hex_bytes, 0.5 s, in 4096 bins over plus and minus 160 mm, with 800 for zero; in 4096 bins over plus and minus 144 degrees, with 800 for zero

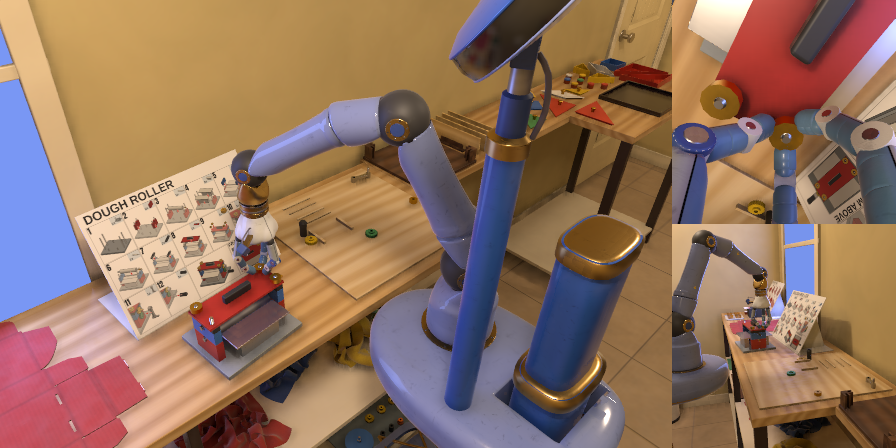R -175 781 936, 0 100 0, -77 0 64, 18, tips 0 -16 145, 18 8 145, -14 9 145. Base. Camera 909, 0 58 82, 100 1 0

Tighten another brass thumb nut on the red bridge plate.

8138068007FC801A7EFAD8007E480D81982982B7CA800824800800800
